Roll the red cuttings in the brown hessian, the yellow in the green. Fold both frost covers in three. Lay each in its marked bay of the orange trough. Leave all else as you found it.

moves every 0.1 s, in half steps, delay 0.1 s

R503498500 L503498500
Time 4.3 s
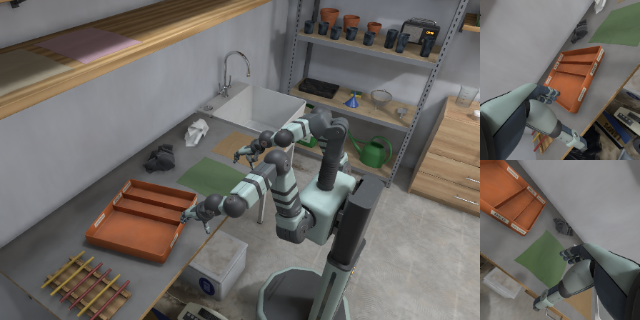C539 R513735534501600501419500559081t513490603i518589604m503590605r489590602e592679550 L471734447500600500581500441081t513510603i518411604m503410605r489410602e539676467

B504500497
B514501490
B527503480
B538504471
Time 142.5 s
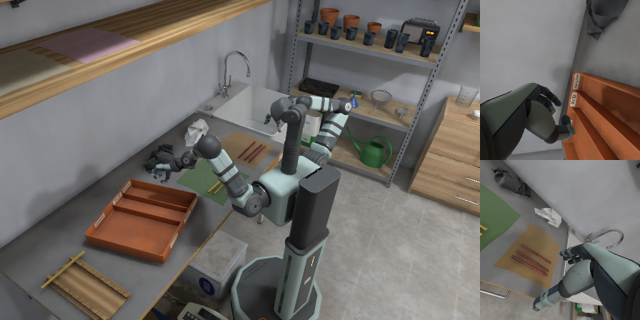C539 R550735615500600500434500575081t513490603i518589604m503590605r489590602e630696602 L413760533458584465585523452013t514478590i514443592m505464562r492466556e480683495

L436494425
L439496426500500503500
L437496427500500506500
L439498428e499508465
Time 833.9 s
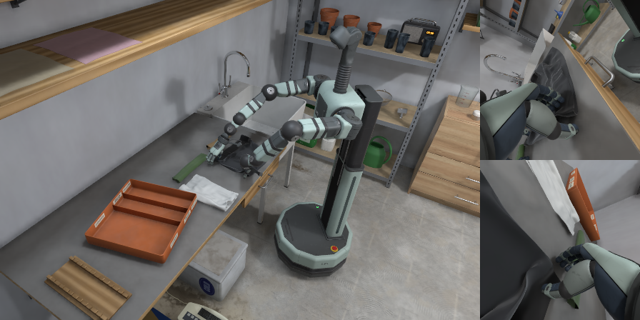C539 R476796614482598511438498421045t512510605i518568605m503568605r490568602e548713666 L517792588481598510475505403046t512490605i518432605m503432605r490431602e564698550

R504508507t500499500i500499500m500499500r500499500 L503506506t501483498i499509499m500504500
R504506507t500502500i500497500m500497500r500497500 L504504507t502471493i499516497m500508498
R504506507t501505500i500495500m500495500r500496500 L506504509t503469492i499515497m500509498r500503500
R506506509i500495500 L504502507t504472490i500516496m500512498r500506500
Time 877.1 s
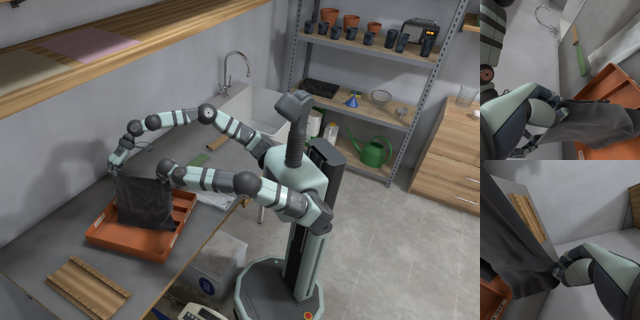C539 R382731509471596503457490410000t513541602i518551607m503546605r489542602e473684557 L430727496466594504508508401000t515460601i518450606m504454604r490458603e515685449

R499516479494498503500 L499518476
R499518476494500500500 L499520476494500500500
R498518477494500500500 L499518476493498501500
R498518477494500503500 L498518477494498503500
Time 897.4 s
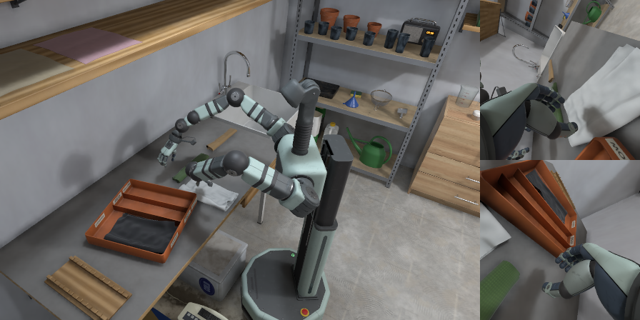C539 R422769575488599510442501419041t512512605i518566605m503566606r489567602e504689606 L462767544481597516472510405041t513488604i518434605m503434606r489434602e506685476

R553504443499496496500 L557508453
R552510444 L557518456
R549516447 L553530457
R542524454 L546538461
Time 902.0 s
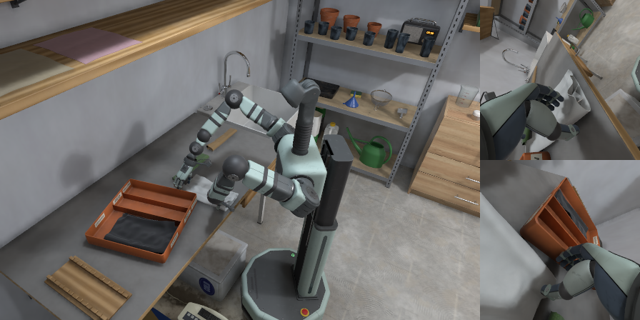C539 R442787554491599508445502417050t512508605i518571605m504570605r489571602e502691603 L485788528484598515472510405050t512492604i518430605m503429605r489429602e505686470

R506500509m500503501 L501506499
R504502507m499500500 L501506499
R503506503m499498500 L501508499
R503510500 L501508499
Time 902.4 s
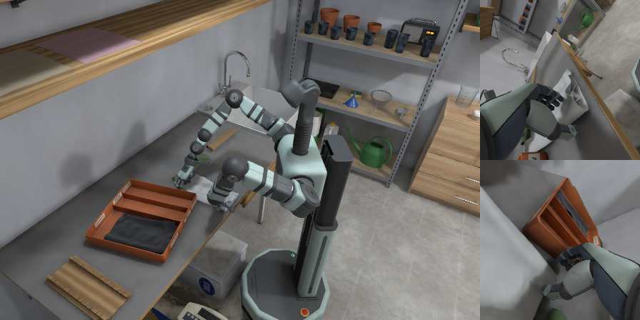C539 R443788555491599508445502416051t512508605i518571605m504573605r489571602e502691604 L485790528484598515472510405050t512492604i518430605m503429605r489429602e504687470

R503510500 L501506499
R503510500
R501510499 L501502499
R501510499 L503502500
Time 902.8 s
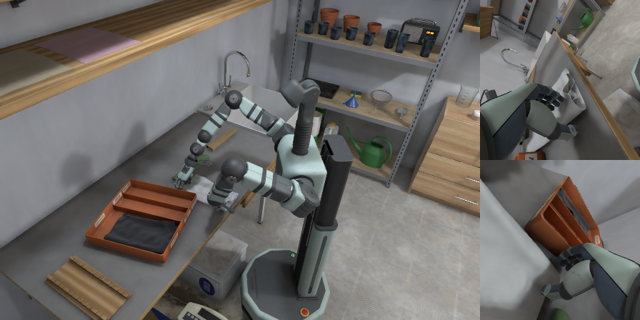C539 R443790555491599508445502416050t512508605i518571605m503571605r489571602e501692604 L485791528484598515472510405050t512492604i518430605m503429605r489429602e504688470

R501510499 L504502499
R501510499
R503510500 L501502499
R503508500
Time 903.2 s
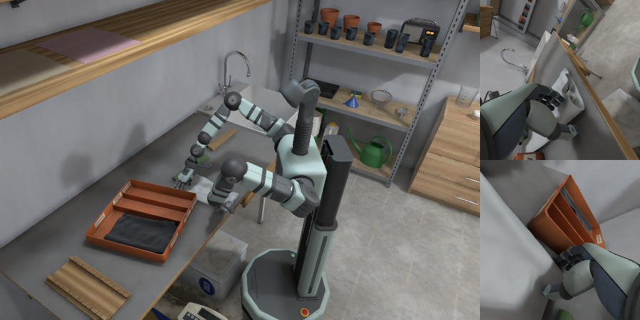C539 R443793555491599508445502416050t512508605i518571605m503571605r489571602e500694603 L485791528484598515472510405050t512492604i518430605m503429605r489429602e504688471

R501508499
hold
hold
hold
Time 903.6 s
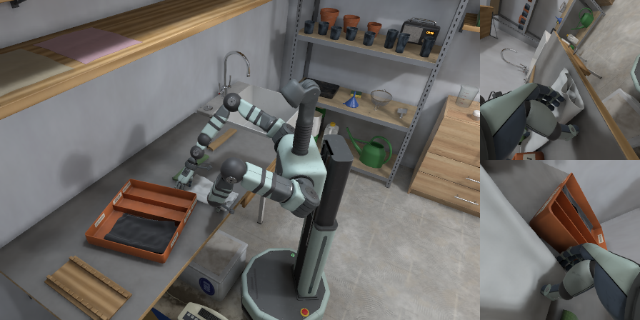C539 R443794555491599508445502416050t512508605i518571605m503571605r489571602e500695603 L485792528484598515472510405050t512492604i518430605m503429605r489429602e503689471

R503500500 L501500499
R503504500 L501502499
R503506500 L501504499
R501504499 L503504500
R500504500 L503504500
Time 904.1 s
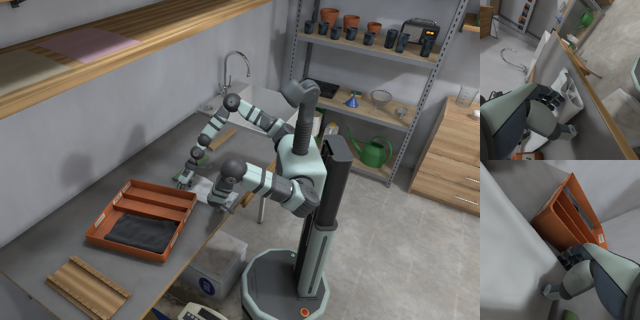C539 R443795555491599508445502416050t512508605i518571605m503571605r489571602e499695603 L485792528484598515472510405050t512492604i518430605m503429605r489429602e503689471

R500504500
R501506501
hold
R501506501501500499500
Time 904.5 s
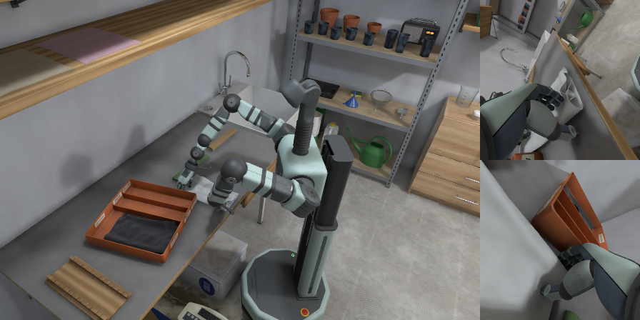C539 R443796555491599508445502416051t513508605i518570605m503571605r489571602e499696603 L485792528484597515472510405050t512492604i518430605m503429605r489429602e503689471

hold
Lt501500501
Ri500501500
Lt502500501
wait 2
Ri500499500r500498500 L500506500t501498499i500502500m500502499r500502500
R503506503t500508500i500496500m500498500r500494500 L501506501m500502499
R506506506t501518498i500490499m500495499 L504504501t500497500i500504500m500504500r500505500
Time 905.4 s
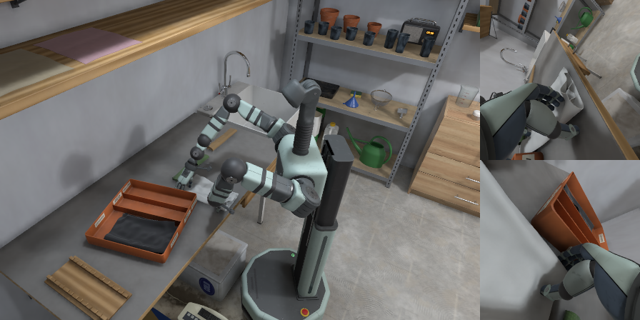C539 R443796555491599508445502416051t513508605i518570605m503571605r489570602e499696603 L485792528484598515472510405050t513493605i518430605m503430605r489430602e503689471

R506506509t502530494i500483498m500491499 L506504506t500499500i499500500m500501500
Rt503531492i500481497m500490498r500497500 Lt501489500i499505500m500502500r500505500
R506506506t504531488i499480495m500487497r500494500 L506504506t502474496i499512498m500505499
R506504506t502517493i499485496m500489498r500491500 L506502506t503469495i500514498m500507499r500503500
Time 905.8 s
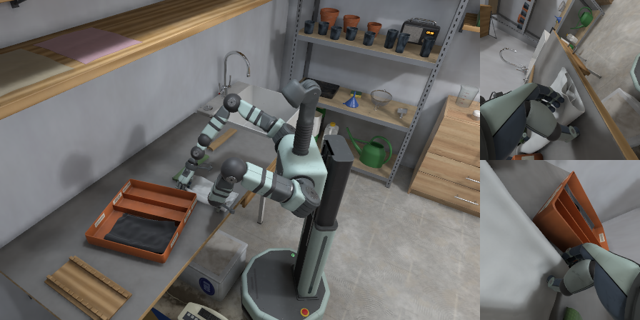C539 R443796556491599509445503416017t514531601i518557604m503563604r489565602e499696603 L485792529484598515472510404049t512494604i517433605m503432605r489434602e503689472

R507502507t500504500i500492499r500490500 L507502507t504463488i500519495m501511498r500503500
R506504509t500499502i500494500m500496501r500492500 L506500506t503477491i500515496m501511498r500506500
R506506509t499496502i500495500r500494500 L506502506t502486494i500512497m500511498r500509500
R507506510t499496502r500495500 L506502506t502490496i500512497m500508499r500509500
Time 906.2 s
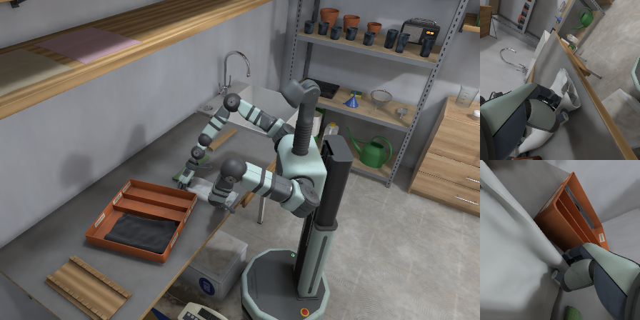C539 R444796557491599508445502416003t515538600i517553604m503554603r489554602e500696604 L486793530484598515472510405003t514461598i517448602m504443603r489438602e503690472

R507508510t499495502i500496499m500498500 L506502506m500506499r500508500
R507508510t499501500i500494499m500497500r500497500 L506502506t502485493i499515495m500507499r500506500
R508508511t500505499i500493499 L506504506t502486494r500505500
R508508511t501514494i500487496m500495498 L506504506t502482491i499517494m500508498
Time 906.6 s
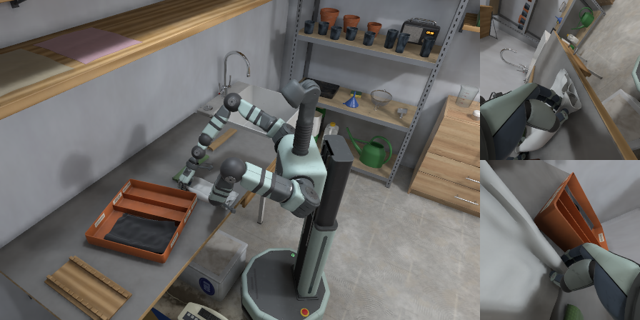C539 R444796557491599508445502416006t514534602i517553605m503552604r489550602e500696605 L486793531484597516472511405000t514462599i518449604m504448604r489448603e503690473

R508508511t503522488i500481493m501492497r500498500 L506504506t503481490i500518493m501509497r500504499
R508508511t503523486i500480491m501491496 L504504507t503479489i500519492m501510496
R508508511t503523486 L506504506t503478488i499520492r501503499
R507508513t503524486i499480491m500491496r500498500 L507504504r501503500
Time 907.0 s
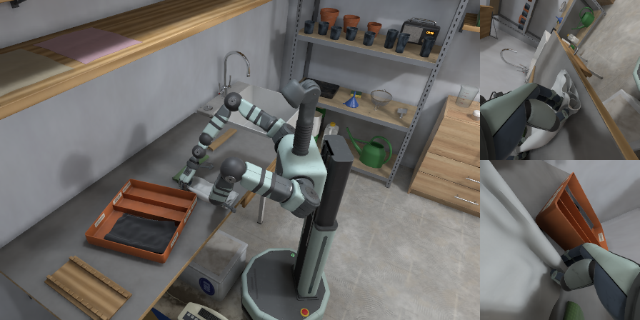C539 R445796558491599508445501416002t514537601i517551605m504551604r489548603e501695606 L486793532484597516472511405000t515462600i519450605m504450605r489452602e503690473

R504506513i503479491 L506504506t503477487i499521491m500510496
R507508510m500490496 L504504507r500503500
Rr501498499 Li501522490m500510495r500503499
R503508509503500500500 Lt503476486i499522490m500511495r500503499
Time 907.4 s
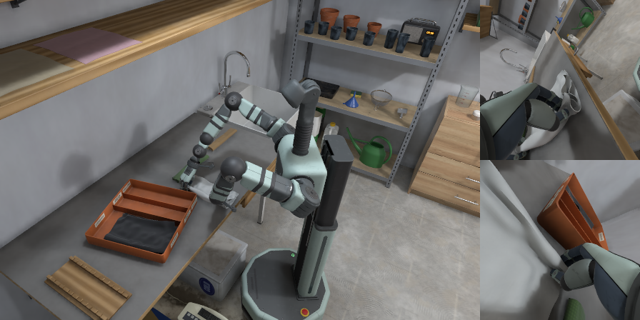C539 R446796559491599508445502416001t514537601i517551605m504551604r489547603e501695606 L487793533484597516472511405000t514462600i518450605m504451605r490453603e503690474

Rt504524485
Rm501490496r500499500
Lt504475486r500502500
hold
Rt504525485i501479491
Li500523489r500503499
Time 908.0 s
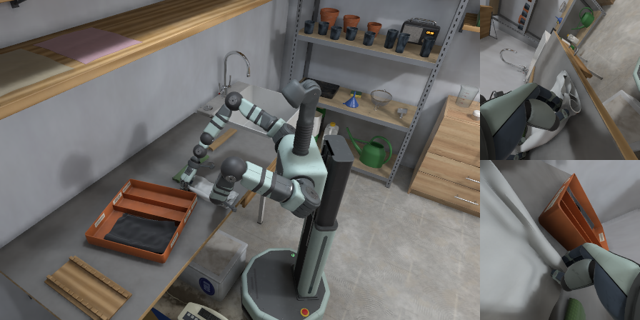C539 R446796559491599508446502416001t513537601i515551605m504550605r489546603e501695606 L487793533484597516472511405000t514462601i516450606m503452605r489455603e503690474

R503506506i500478491 L503502503t504475485
R507500504m500489495r500498499 L504496501
R510492504t503526485 L506488503
R507484504 L504480504m501511495
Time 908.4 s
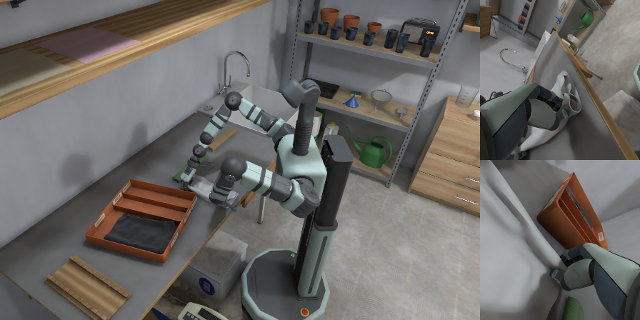C539 R445796560491599508445502416001t515537601i519550605m505550605r489546603e501695607 L487793533484598515472511405000t514462601i517450606m503452605r489456603e503689474

R504474501t503527484m499489495r500498500 L503474503499500501500
R506470503t502525486i497480491m499489496 L504470501
R506470503500502500500t501518492i497484494m500491497r500498500 L506470503499500501500t503474485
R506470503t500511496i498488496m500494498 L507472504499500501500i499524489
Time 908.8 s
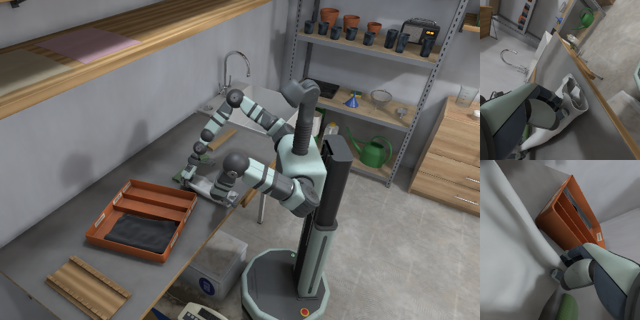C539 R446791561491599509445503416001t515536602i519550605m503549605r489545603e504690608 L488787534484598515472510405000t514462601i517450606m502452605r489456603e506683475

R506472506501500501500r500498500 L507474507499500501500
R507472507500500503500 L508474509497500503500m502512494r501502499
R507472507 L508474509t503474484i498525488r501503499
R508472506499500501500 L507476510497500503500
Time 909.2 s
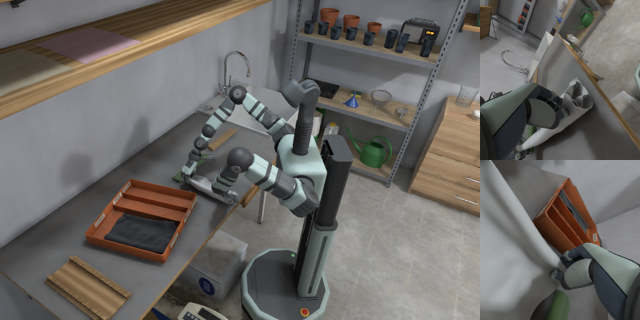C539 R447785563490599509445502417002t514535603i518550606m503549605r489544603e507687609 L489782536483598513472508404000t515462601i518450606m502452605r489456603e509680476

R507476504499498504500 L508480509497498503500
R504482504 L507484507
R503488503 L504490504497500500500
R503494500 L503496500
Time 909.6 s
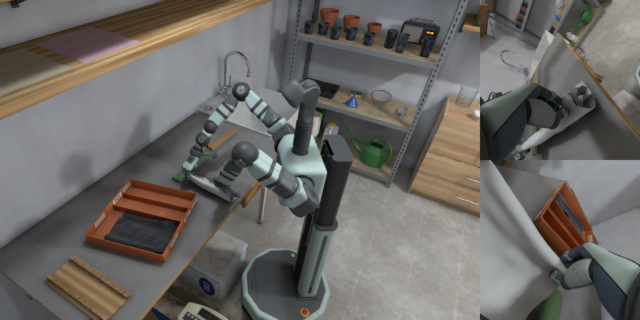C539 R448780564488599508445500416002t514535603i518550606m503549605r489543603e510685611 L490777538481597511473506404000t515462602i518450606m502452605r490457602e513676477

L503498497500500500500
hold
hold
R504492499 L503494500
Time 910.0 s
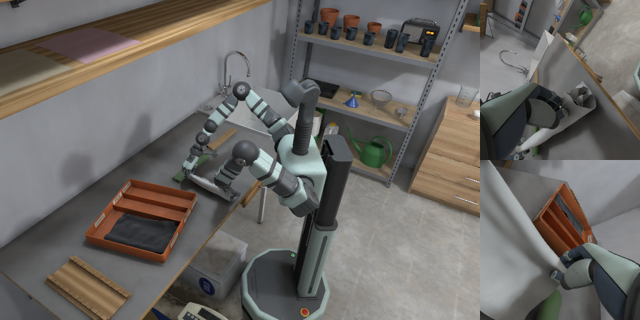C539 R448780564489599508445500416002t514535603i518550606m503549605r489543603e510684611 L490777538481598510472505404000t515462602i518450606m502452605r490457602e513675478

R504486501 L504486501
R504480501 L506478503
R507474502499500501500 L506474503
R508472503 L506472503
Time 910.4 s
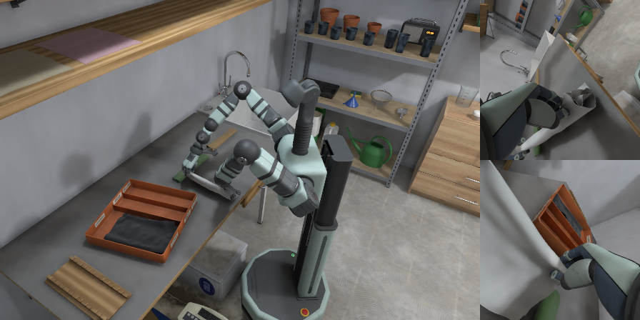C539 R448777565488599508445500416002t514535603i518550606m503549605r489543603e513682612 L491774539481598511472505404000t515462602i518450606m502452605r490458602e516672478

R508472503 L507472504
R506472503 L506472506501500501500
R506472503 L504472504
R506476500 L504478501r500501500
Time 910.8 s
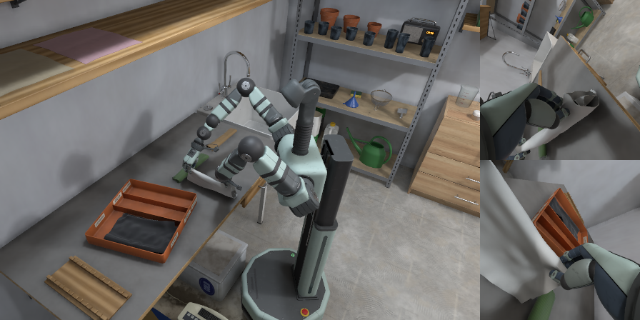C539 R450771566488599507445499416002t514535603i518550606m503549605r489543603e516679613 L492768540481597511472505404000t515462602i519450606m502452605r490458602e519669477

R504484499 L504484501
R504492499 L503490500
hold
R501498499
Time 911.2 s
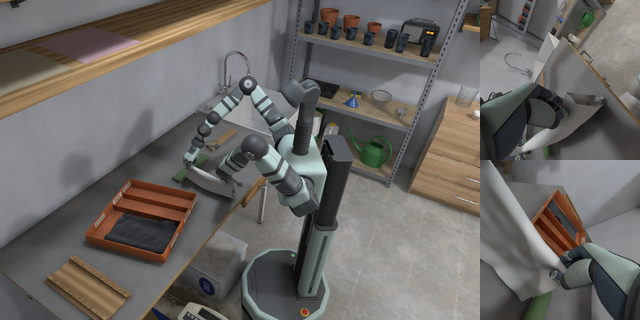C539 R450768566488599507445499416002t514535603i518550606m503549605r489543603e518678614 L492765541481597511472505404000t515462602i519450606m502452605r489458603e520668477

hold
hold
hold
hold
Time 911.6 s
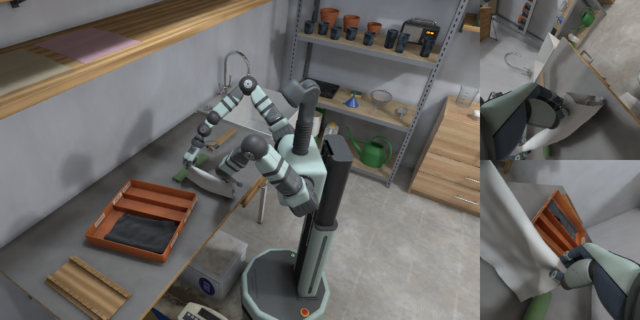C539 R450768566488599507445499416002t514535603i518550606m503549605r489543603e518678614 L492765541481597511472505404000t515462602i519450606m502452605r489458603e520668477

hold
hold
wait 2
R500488500 L500490500
R497476503 L496478501
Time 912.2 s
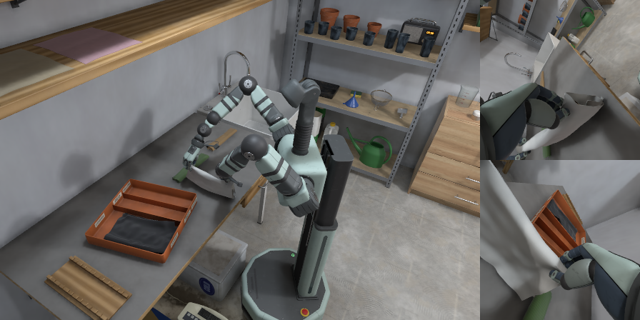C539 R450768566488599507445499416002t514535603i518550606m503549605r489543603e517678614 L492765541481597511472505404000t515462602i519450606m502452605r489458603e520668477

R494466503 L491466503
R490460504 L489460503
R486456505 L484458504
R483454508 L482458507
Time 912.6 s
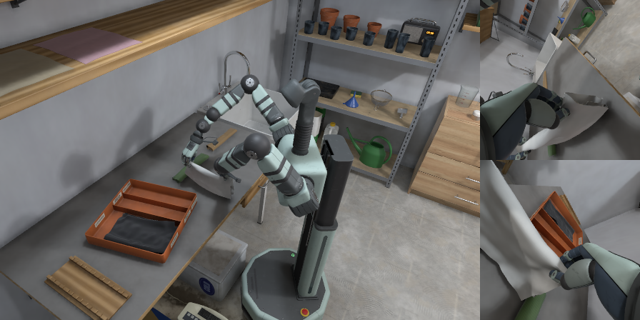C539 R448762567488599507445499416002t514535603i518550606m503549605r489543603e520676613 L490758542481597511472505404000t515462602i519450606m502452605r489458603e523666476

R479458510 L476460510
R474464514 L470466512501500499500
R469472516 L464474515
R464478518499502501500 L462480515
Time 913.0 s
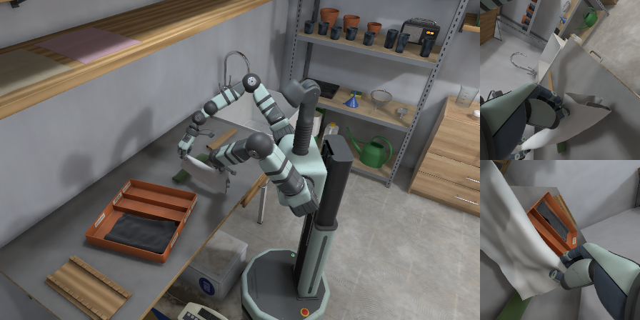C539 R443753570488599507445499416002t514535603i518550606m503549605r489543603e521674612 L485750544481598511472506404000t515462602i519450606m502452605r489458603e524665475

R462482518500504503500 L460484516501502501500
R463484519501506504500 L460486516
R463484519501506504500 L460486516503500503500
R462486518503506503500 L459488518504500504500
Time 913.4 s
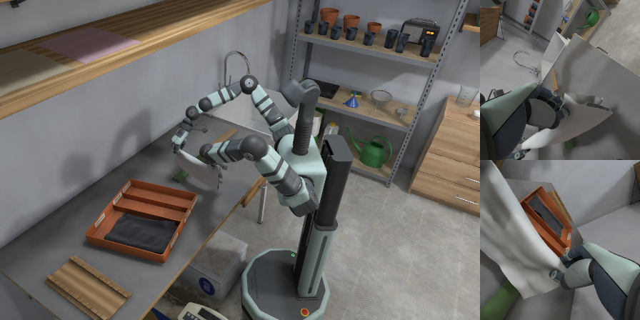C539 R434750574487599508443498418002t514535603i518550606m503549605r489543603e518676611 L475746547481597512472506404000t515462602i519450606m502452605r489458603e520669476

R462490518503508503500m501494498 L457490516504500504500
R460490519501508504500 L457492516
R461490521501508504500 L459492518503500503500
R461492521503508506500 L459494518504500504500
